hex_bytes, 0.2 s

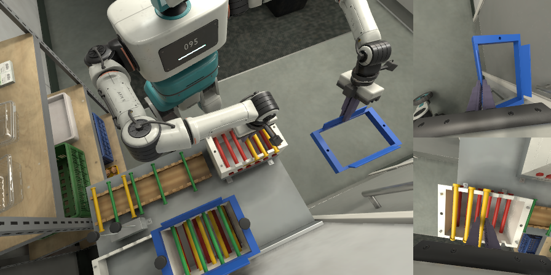R 115 724 287, -3 100 7, -92 0 -40, 12. L 498 734 368, 13 94 -32, 36 -34 -87, 5. Base. Camera 912, -4 93 37, 100 4 0

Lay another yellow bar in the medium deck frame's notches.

82180685380C7E57FFFF0800800800800800800FFF800800800
